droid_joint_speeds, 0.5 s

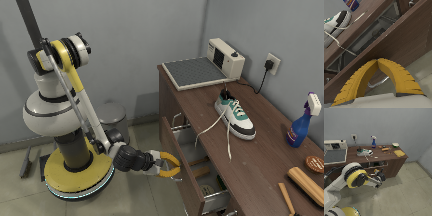R joints 64 65 152 52 70 -45, 501 -542 151, 82 1 -58, -28 -87 -41, 0. Torso joints 28. Camera 268 -1033 936, 23 73 -65, 95 -30 1

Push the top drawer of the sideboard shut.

[-0.22, 0.12, -0.22, -0.06, -0.17, 0.15, 1.00, 0.000]
